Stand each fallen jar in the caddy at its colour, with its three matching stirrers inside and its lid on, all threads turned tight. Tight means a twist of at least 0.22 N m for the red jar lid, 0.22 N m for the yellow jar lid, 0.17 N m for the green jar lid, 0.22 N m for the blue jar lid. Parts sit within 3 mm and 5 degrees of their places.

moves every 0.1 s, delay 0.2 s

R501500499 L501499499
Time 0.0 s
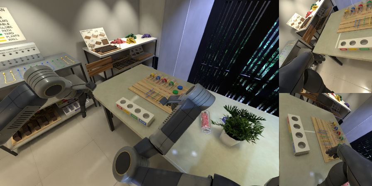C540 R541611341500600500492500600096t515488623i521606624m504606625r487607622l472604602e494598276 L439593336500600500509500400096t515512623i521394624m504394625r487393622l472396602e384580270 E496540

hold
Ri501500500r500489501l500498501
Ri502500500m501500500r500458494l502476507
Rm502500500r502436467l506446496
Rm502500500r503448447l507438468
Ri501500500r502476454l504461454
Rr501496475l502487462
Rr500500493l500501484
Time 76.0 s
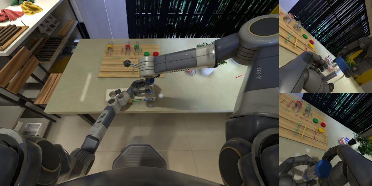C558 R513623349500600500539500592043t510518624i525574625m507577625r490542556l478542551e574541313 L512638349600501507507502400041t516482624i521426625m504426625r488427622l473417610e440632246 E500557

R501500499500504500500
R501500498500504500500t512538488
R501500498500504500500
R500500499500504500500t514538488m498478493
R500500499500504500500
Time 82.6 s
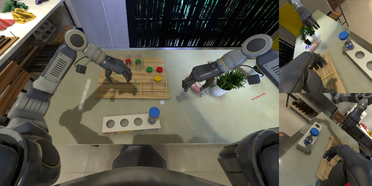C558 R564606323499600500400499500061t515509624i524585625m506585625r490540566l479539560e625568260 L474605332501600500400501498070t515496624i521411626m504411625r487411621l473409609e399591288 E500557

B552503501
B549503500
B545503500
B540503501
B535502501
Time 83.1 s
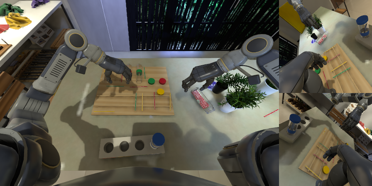C558 R564605322499600500400499500061t515509624i524585625m506585625r490540566l479539560e625568261 L474605331501600500400501498070t515496624i521411626m504411625r487411621l473409609e399591289 E500557

B529502500
B522502500
B515501500
B508500500
hold
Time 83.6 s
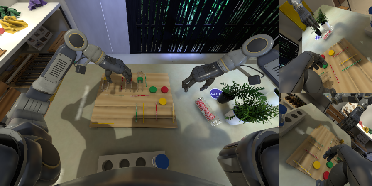C558 R564605322499600499400499500061t515509624i524585625m506585625r490540566l479539560e625568259 L474605331501600500400501498070t515496624i521411626m504411625r487411621l473409609e399591287 E500557

hold
hold
hold
hold
Rt500508500i500492500m500492500 L512513517
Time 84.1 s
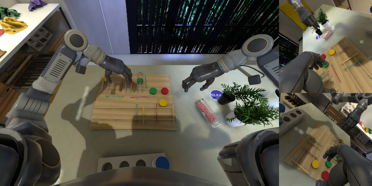C557 R564605322499600500400499500061t515509624i524585625m506585625r490540566l479539560e625568260 L474605332501600501400501498070t515496624i521411626m504411625r487411621l473409609e399592288 E500557

Rt500512500i500488500m500488500 L525525533
Rt500512500i500488500m500488500 L532532542
Rt500510500i499487500m500488500 L535534545
Rt500510500i499494500m500495500 L535536546500500500500e539494527
Ri500494500m500495500 L533537544e542492525
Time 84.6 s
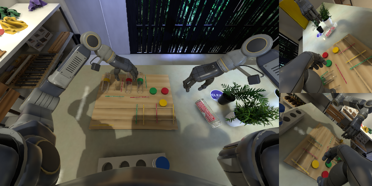C558 R564605322499600500400499500041t515519624i524574626m506574625r490540566l479539560e625568260 L483615344501600500400501499070t515496624i521411626m504411625r487411621l473409609e408592295 E500557

Rt500503500i500497500m500496500 L527542535e539499517
Rt501502499i500496499m500498499 L518547525
Rt501512497i499492498m500493498r500501498l500500498 L508545513
Rt501505499i500497499m500498499r500501500l501500500 L502537504
Rt501510497i499496499m500496499r500501498l501500498 L499521499
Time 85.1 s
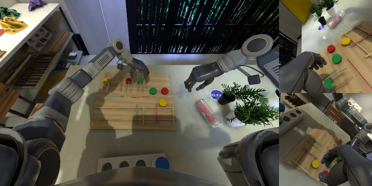C558 R564605322499600500400499500023t515528624i524565625m506566625r490540566l479539560e625568259 L498637365500600498400500499070t515496624i521411626m504411625r487411621l473409609e428591306 E500557

Rt499494501i501504501m500503501r500500502l500500501
Rt499494502 L499499499
Ri501504501
Rm500501501
hold
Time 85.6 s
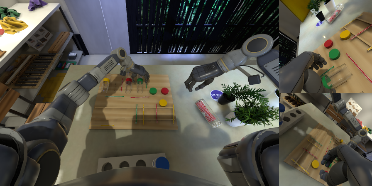C558 R564605322499600500400499500019t515531624i524564625m506565624r490540566l478539559e625568259 L499647366500600500400500499070t515496624i521411626m504411625r487411621l473409609e431595305 E500557

hold
R498499498
L499498499
hold
L499499499
hold
L499505499500500501500t500494500i500504500m500505500r500505500l500505501
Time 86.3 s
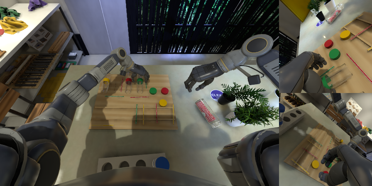C558 R564605322499600500400499500021t515529625i524564625m506565625r490540566l478539560e625568259 L499647366501600500400501499070t515496624i521411626m504411625r487411621l473409609e431595305 E500557

L499514498
L499521497t500494500i500504500m500505500r500505500l500505500
L499522498501500500500t500495500i500504500m500505500r500505500l500504500
L499518499t500495500i500504500m500505500r500505500l500504500
L499511499i500504500m500505500r500505500l500505500
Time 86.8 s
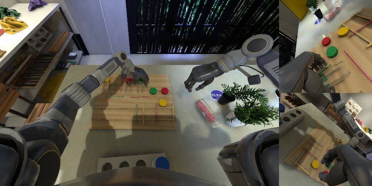C558 R564605322499600500400499500021t515529625i524564625m506565625r490540566l478539560e625568259 L499654366500600500400500499060t515490624i521415626m504416625r487416621l473415609e433596304 E500557

L499506499t500496500i500505500m500505500r500505500
Lt500496500i500505500m500505500r500505500l500504500
Lt500496500i500505500m500505500r500505500l500504500
Lt500496500i500505500m500501500r501500500l500504500
Lt500501500i500505500r500499500l500504500
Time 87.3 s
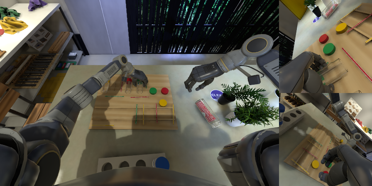C558 R564605322499600500400499500021t515529625i524564625m506565625r490540566l478539560e625568259 L499659366500600500400500499046t515484624i521423626m504424626r487423622l473422609e435598303 E500557

Lt499500500i500501500m500501500r500501500l500504500
Lt501486498i500507499m500506499
Lt502471493i500515496m500509497r500504499l500502500
Lt504462488i500521495m500512497r501506499
hold
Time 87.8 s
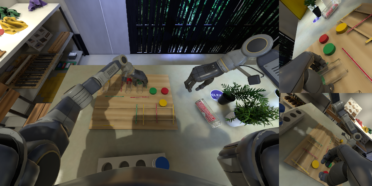C558 R564605322499600500400499500021t515529625i524564625m506565625r490540566l478539560e625568259 L499659366499600500400499499042t515482624i521425625m504425626r487424622l473427609e435598303 E500557

L499495498t503463488i499521495m501513497l500502500
L499475498500499500500e491490504
L497454499498498499500i499522494r500505499l500502500
L491448498492492495500l500502500
L486454496486486491500
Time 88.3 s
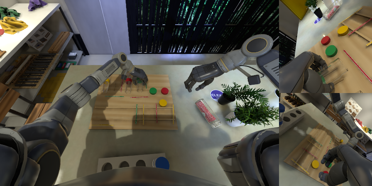C558 R564606322499600500400499500021t515529625i524564625m506565625r490540566l478539560e625568259 L498649366500600499400500497041t516481624i520426625m504426625r488425621l472429609e431595304 E500557

L481467496483482489500
L479478496481480488500t501462487i500521495l500502500
L479483495480480488500e483507489
L479484495480480488500e482508487
R499499499 L478484495480479488500e483511484
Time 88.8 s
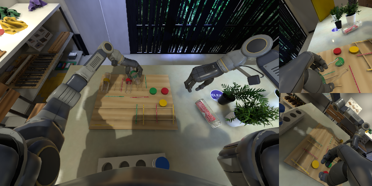C558 R564606322499600500400499500021t515529625i524564625m506565625r490540566l478539560e625568259 L490631363525593472408513462041t517482624i520426625m504426625r487426621l472430609e421596300 E500557

L478484494480479488500e484513482
L479485493480480488500e485514480
R496501499 L479487493480480487500e487515478
R478510497 L479493493480480488500
R458520495e494510517 L479500493480480488500t500462487l501501500
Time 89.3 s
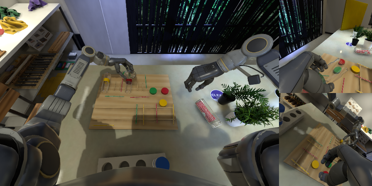C558 R563605322499600500400499500021t515529625i524564625m506565625r490540566l478539560e625568260 L480622360559569458435511425041t516482624i520426625m504426625r487426621l472430609e412604289 E500557

R447526495e492510523 L479507493480479488500
R442528495501501500500e488511529 L479511492481479488500
R440528494e485512533 L479512491481480488500
R440528493e481511537 L480512491480480488500
R441529494 L481511491480480488500
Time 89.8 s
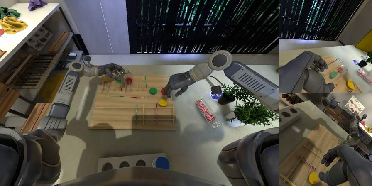C558 R535620319500600500400500500021t515529625i524564625m506565625r490540566l478539560e620574273 L470625356587537468470490405041t516482624i520426625m504426625r487426621l473429610e411616270 E500557

R441529494500501500500 L481511490481481488500
R441530494 L482511490482481489500
R443531494e461515537 L485510491483483490500t499462487
R454537495e466517526 L488507493486486491500
R468543497e473522513 L491505494489489493500
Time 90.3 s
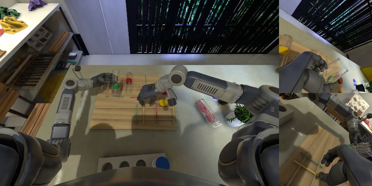C558 R503636316501600499400501501021t515529625i524564625m506565625r490540566l478539560e602581295 L461630353600508496500459409041t516482624i520426625m504426625r487425621l473429610e418626252 E500557

R484542498e483522502 L495502496494494497500
R496535499 L499500498
R501520500
R501507500501501500500
hold
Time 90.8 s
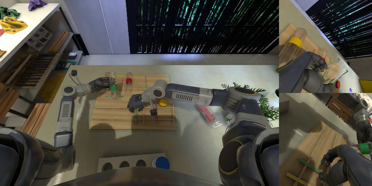C558 R494655315500600499400500501021t515529625i524564625m506565625r490540566l478539560e594591297 L458632352600502506506450414041t515482624i520426625m504426625r487425621l473429610e422628248 E500557

hold
hold
hold
R502499500 L501500499
L502500499
hold
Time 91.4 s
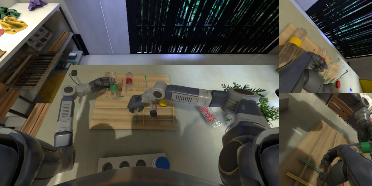C558 R494656315500600500400500502021t515529625i524564625m506565625r490540566l478539560e594591297 L458632352600502506506450414041t515482624i520426625m504426625r487425621l473429610e422628248 E500557

hold
hold
R501509499t500506500i500496500m500495500
R501518499
R500516499t500506500i500495500m500495500
R499510499t500506500i500495500m500495500
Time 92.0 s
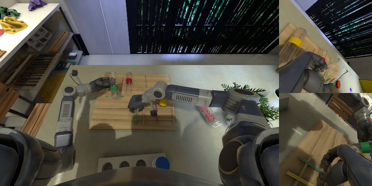C558 R495659315501600500400501502016t515531625i524563625m506563625r490540566l478539560e594593296 L458632352600502506506450414041t515482624i520426625m504426625r487425621l473429610e422628248 E500557

R500505499t500505500i500495500m500495500
Rt500505500i500495500m500495500
Rt500507499i500495500m500495500
Rt500502499m500499500
Rt501508498i499498499m500498499r500500499 L500499499
